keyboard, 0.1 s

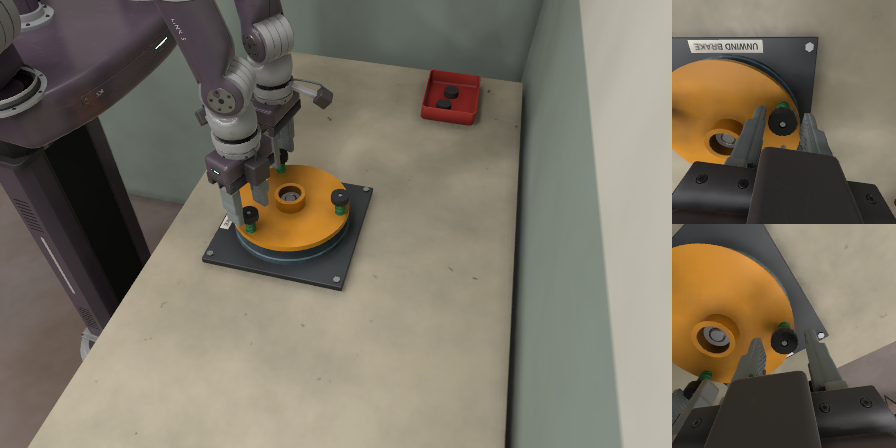R -143 624 629, 0 100 0, -62 0 -79, 46. L -104 636 781, 0 100 0, 43 0 90, 41. Base. Camera 737, 0 73 69, 100 0 0

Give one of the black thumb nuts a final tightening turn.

R> a1 r8 s15 q1 L> a1 q12 z5
